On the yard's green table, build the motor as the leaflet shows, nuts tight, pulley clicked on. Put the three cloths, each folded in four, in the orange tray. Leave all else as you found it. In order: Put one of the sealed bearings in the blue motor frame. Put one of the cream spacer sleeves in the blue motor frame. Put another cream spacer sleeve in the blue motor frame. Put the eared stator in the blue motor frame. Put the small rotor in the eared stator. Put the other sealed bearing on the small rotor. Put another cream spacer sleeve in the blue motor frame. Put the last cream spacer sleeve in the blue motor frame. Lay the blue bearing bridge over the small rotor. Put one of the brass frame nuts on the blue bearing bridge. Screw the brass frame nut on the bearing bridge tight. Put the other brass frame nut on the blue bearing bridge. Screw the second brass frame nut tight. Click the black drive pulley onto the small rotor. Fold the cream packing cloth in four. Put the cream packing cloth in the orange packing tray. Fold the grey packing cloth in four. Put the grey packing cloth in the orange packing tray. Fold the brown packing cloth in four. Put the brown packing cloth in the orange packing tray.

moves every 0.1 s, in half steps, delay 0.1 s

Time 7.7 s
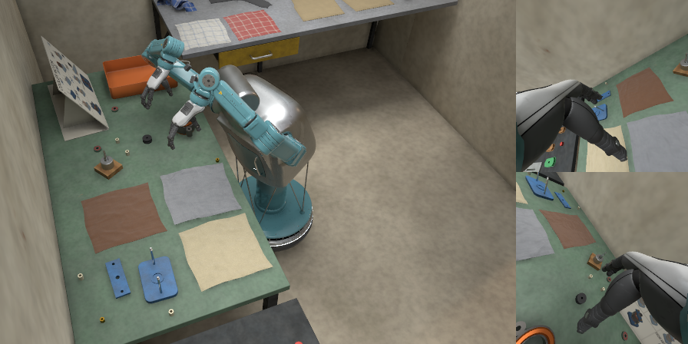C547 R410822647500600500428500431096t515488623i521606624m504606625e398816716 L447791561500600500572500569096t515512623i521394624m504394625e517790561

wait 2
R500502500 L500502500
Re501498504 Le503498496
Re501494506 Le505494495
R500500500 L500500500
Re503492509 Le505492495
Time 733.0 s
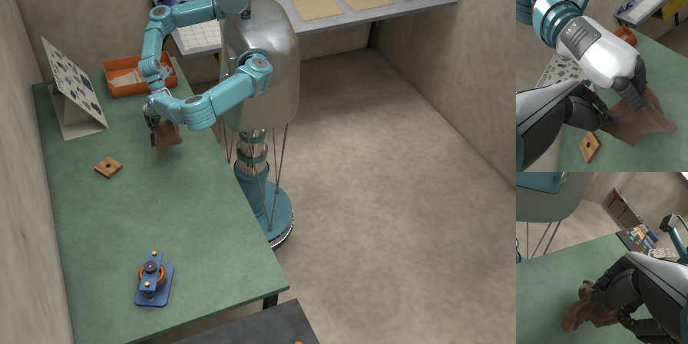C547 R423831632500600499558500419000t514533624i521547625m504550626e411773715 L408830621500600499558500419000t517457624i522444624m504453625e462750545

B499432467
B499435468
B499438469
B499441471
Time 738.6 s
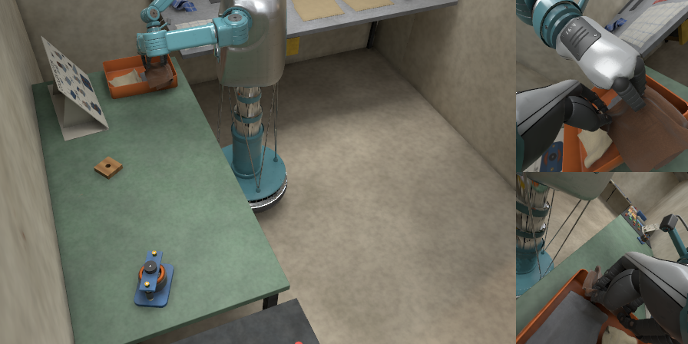C547 R400848748500600499538499408000t514533624i521547624m504550626e427782825 L382848741500600499539500408000t517457624i522443624m504453625e413765660

R496502510 L494502509
hold
R500500502
hold
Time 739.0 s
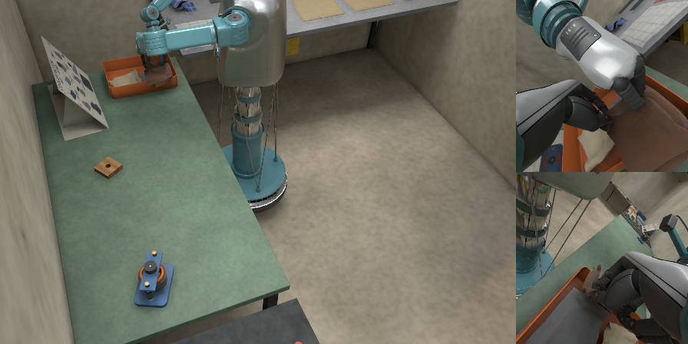C547 R399848749500600499538500408000t514533624i521547624m504550626e428783826 L381848743500600499539500408000t517457624i522443624m504453625e413765661

hold
R500502502 L500502502
R499504504 L499502506
R497506508 L498504510
R496506512 L496508510
R496510514 L496510512
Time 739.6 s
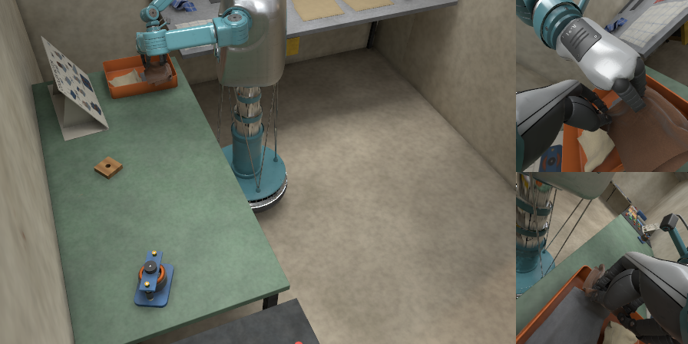C547 R399849750500600499538500408000t514533624i521547624m504550626e428783826 L381848744500600500539500408000t517457624i522443624m504453625e413766662

R496512515e501498504 L496510515
R493512519 L493512519
R490514523 L493516521
R492516523 L492518523
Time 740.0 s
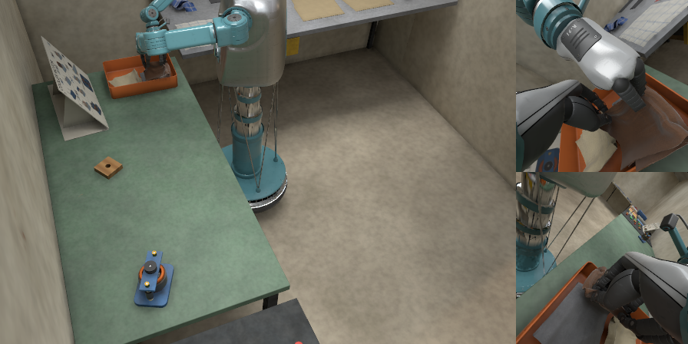C547 R397852754500600499538500408000t514533624i521547624m504550626e429783827 L380851747500600500539500408000t517457624i522443624m504453625e412769667

R493516521 L491516521e500510526
R493516521 L493514521e500510528
R493516521 L493516521e500514528
R493516521 L493516521
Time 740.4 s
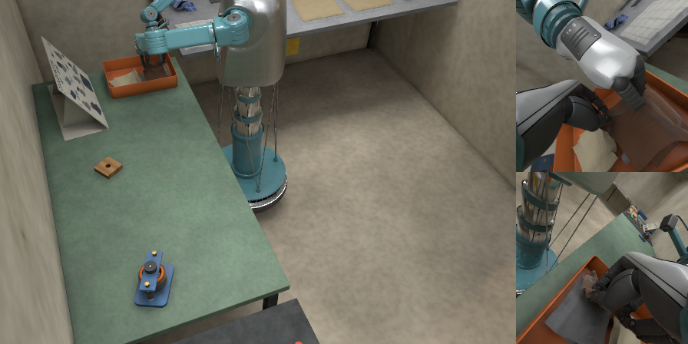C547 R396855758500600499538499408000t514533624i521547624m504550626e430785828 L378854752500600499538500408000t517457624i522443624m504453625e412771672

R493516521 L493516521
R493516521 L493516521
R493518521 L493518521
R493518521 L491516521
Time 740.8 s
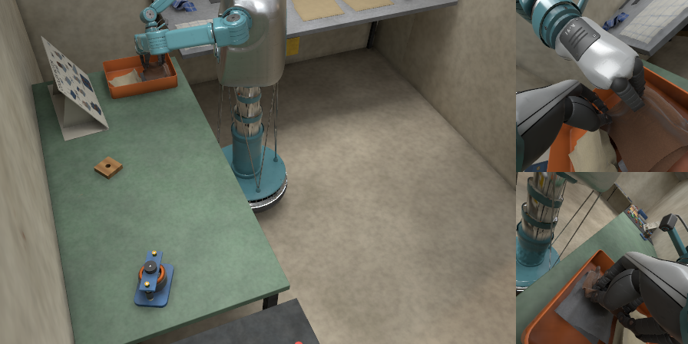C547 R394859763500600499538499408000t514533624i521547624m504550626e431787829 L377858757500600499538500408000t517457624i522443624m504453625e413776679

R493516521 L491516521
R493516521 L493516521
R493516521 L493516521
R493516519 L493516519
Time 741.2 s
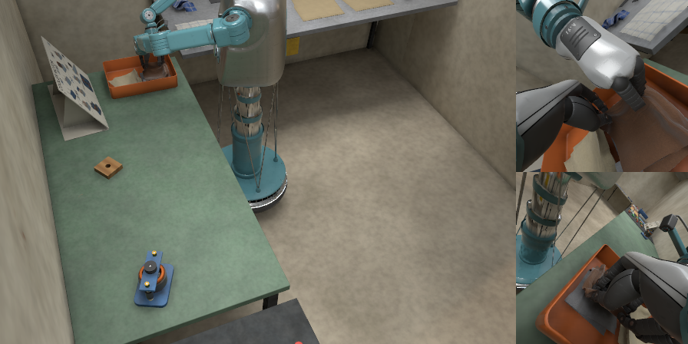C547 R392862768500600499538499408000t514533624i521547624m504550626e432789829 L375862761500600499538500408000t517457624i522443624m504453625e415781684

R493514517 L493514517
R496510514 L496510514
R496508512 L496508510
R496506510 L497506508
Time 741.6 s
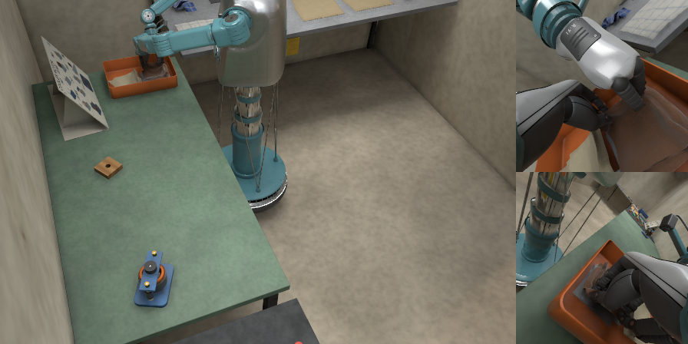C547 R391865771500600499538499408000t514533624i521547624m504550626e432790829 L374864765500600500538500408000t517457624i522443624m504453625e417784689

R497506506 L497504506
L497502504
hold
hold
